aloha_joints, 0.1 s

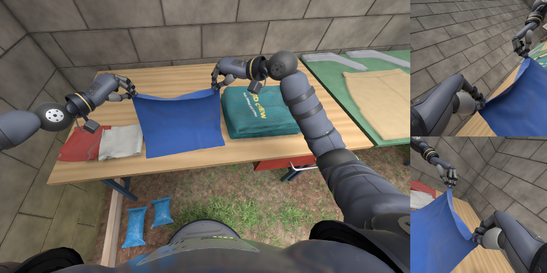R joints 42 31 -26 106 66 -63 -12, 587 -86 1017, 28 36 -89, 55 70 45, 0, tips 16 42 125, 22 51 125, 6 47 125, -10 43 56, -22 42 51. L joints 95 72 -113 115 120 11 -35, 575 205 1017, 56 -43 -71, -57 42 -71, 0, tips 15 -40 125, 23 -47 125, 7 -52 127, -10 -43 56, -22 -42 51. Torso joints 671. Base. Head -5 55. Camera 122 -6 1372, 57 -5 -82, -9 -100 0
[1.661, 1.262, -1.974, 2.013, 2.097, 0.192, -0.611, 0.00, 0.015, -0.040, 0.125, 0.023, -0.047, 0.125, 0.007, -0.052, 0.127, -0.010, -0.043, 0.056, -0.022, -0.042, 0.051, 0.736, 0.541, -0.461, 1.847, 1.144, -1.106, -0.203, 0.00, 0.016, 0.042, 0.125, 0.022, 0.051, 0.125, 0.006, 0.047, 0.125, -0.010, 0.043, 0.056, -0.022, 0.042, 0.051, 0.671, 0.000, 0.000, 0.000, -0.088, 0.960]

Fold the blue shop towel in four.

[1.657, 1.203, -1.997, 1.946, 2.131, 0.199, -0.627, 0.00, 0.019, -0.075, 0.107, 0.018, -0.033, 0.117, 0.005, -0.035, 0.116, -0.010, -0.043, 0.056, -0.021, -0.042, 0.051, 0.726, 0.519, -0.470, 1.779, 1.132, -1.055, -0.255, 0.00, 0.019, 0.078, 0.107, 0.019, 0.034, 0.117, 0.003, 0.031, 0.115, -0.011, 0.043, 0.056, -0.021, 0.042, 0.051, 0.672, 0.000, 0.000, 0.000, -0.085, 0.960]
